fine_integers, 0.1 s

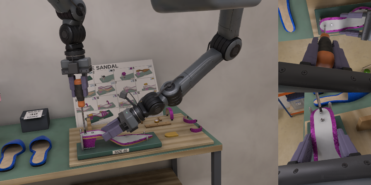R 411 41 78, 55 70 -45, 79 -62 0, 54. L 458 100 242, 0 0 -100, -79 -61 1, 30. Base. Camera -415 716 504, 67 -70 -25, -74 -67 -7
41119,4073,7783,-21082,-10309,-12962,5449,45781,10042,24230,28181,-13784,-37,2977,0,0,0

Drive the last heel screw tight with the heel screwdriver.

41092,4088,7805,-21067,-10320,-12955,4984,45761,9930,23933,24229,-20018,58,2199,0,5,1
